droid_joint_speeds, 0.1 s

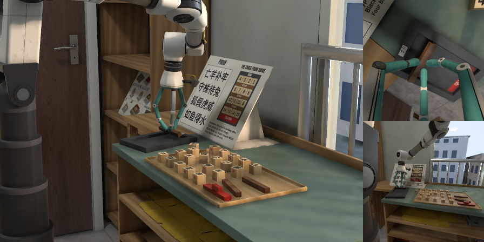R joints 83 4 -113 60 -81 62 46, 554 115 827, -1 9 -100, -99 -15 0, 15, tips 0 -16 200, 9 7 199, -11 8 198. Torso joints 433. Base. Camera -399 -1488 1267, 52 83 -22, 85 -53 0

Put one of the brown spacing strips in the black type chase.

[0.00, -0.11, -0.05, -0.11, -0.03, 0.07, 0.04, 1.00, 0.000, 0.000, 0.000, 0.000, 0.000, 0.000, 0.000, 0.000, 0.000, 0.000, 0.000, 0.000, 0.00]
